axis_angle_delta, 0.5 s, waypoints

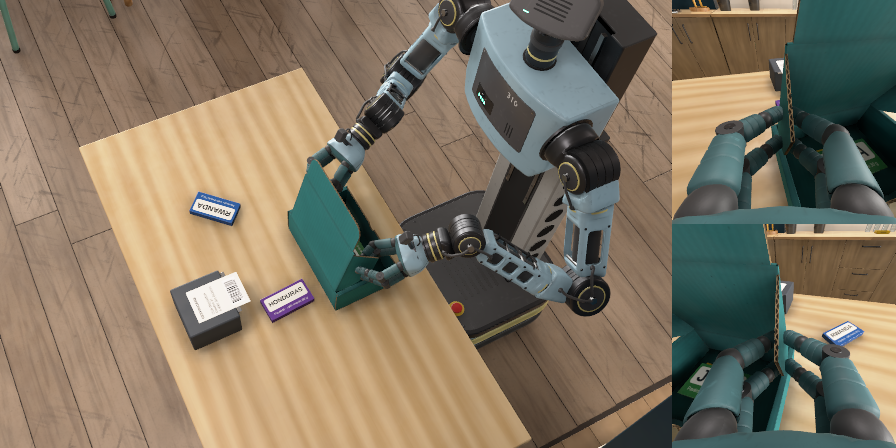R 532 -54 138, 89 26 -36, 28 -96 -1, 0, tips 19 -8 131, 19 5 130, -19 6 131, -19 -7 131. L 529 173 139, 90 -25 -36, -27 -96 1, 0, tips 19 7 131, 19 -7 130, -19 -7 130, -19 7 130. Base. Camera 947 763 1567, -25 -43 -87, -89 45 4

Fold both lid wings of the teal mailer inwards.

right position: -1.8 1.0 -2.2; rotation: 0.29 -0.89 -0.36 20.9; thumb: 0.0 1.2 -0.6; index: 0.0 -1.7 -0.9; middle: 0.0 -2.1 -1.2; ring: 0.0 1.8 -0.9
left position: -1.7 -0.9 -2.3; rotation: -0.27 -0.88 0.38 20.5; thumb: 0.0 -1.2 -0.6; index: 0.0 1.5 -0.8; middle: 0.0 1.7 -0.9; ring: 0.0 -1.6 -0.8
base: 0.0 0.0 0.0
